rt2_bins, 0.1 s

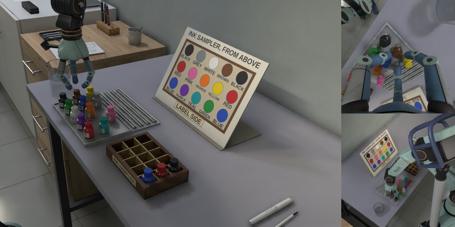R 297 329 832, 0 0 -100, 71 70 0, 35, tips 0 -25 147, 22 13 147, -22 13 146. Base. Camera 479 -731 1343, 10 86 -51, 100 -9 4

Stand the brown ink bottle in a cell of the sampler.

0 128 128 123 128 128 128 205 128 133 128 124 126 128 131 126 129 128 128 128
